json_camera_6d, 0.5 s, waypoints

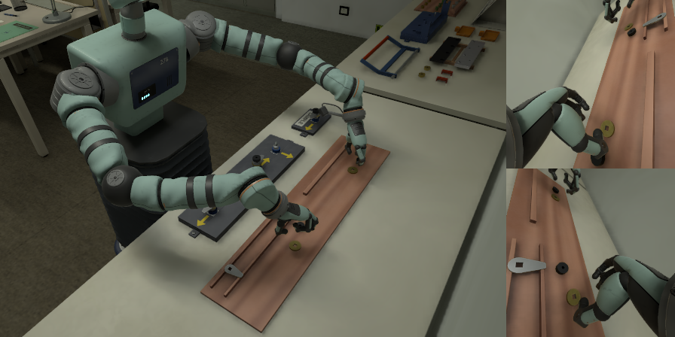R 104 156 966, 4 76 65, 99 -10 5, 25, tips 13 13 90, 13 66 91, 5 36 62. L 295 -26 1168, 4 76 65, -28 -61 74, 25, tips 13 -13 91, 14 -65 91, 5 -37 62. Base. Camera 795, -5 -76 -65
{"right": {"position": [0.104, 0.156, 0.966], "rotation": [-0.096, -0.647, 0.757, 0.994, -0.095, 0.045], "gripper": 0.025, "thumb": [0.013, 0.013, 0.090], "index": [0.013, 0.066, 0.091], "middle": [0.005, 0.036, 0.062]}, "left": {"position": [0.295, -0.026, 1.168], "rotation": [-0.958, 0.214, -0.189, -0.282, -0.613, 0.738], "gripper": 0.025, "thumb": [0.013, -0.013, 0.091], "index": [0.014, -0.065, 0.091], "middle": [0.005, -0.037, 0.062]}, "base": [0.000, 0.000, 0.000]}

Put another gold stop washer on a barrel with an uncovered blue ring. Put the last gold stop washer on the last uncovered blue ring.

{"right": {"position": [0.105, 0.193, 0.997], "rotation": [-0.096, -0.647, 0.756, 0.994, -0.095, 0.045], "gripper": 0.025, "thumb": [0.013, 0.013, 0.090], "index": [0.013, 0.065, 0.091], "middle": [0.005, 0.036, 0.062]}, "left": {"position": [0.296, 0.009, 1.199], "rotation": [-0.959, 0.213, -0.189, -0.282, -0.613, 0.738], "gripper": 0.025, "thumb": [0.013, -0.014, 0.091], "index": [0.014, -0.066, 0.091], "middle": [0.005, -0.037, 0.062]}, "base": [0.000, 0.000, 0.000]}
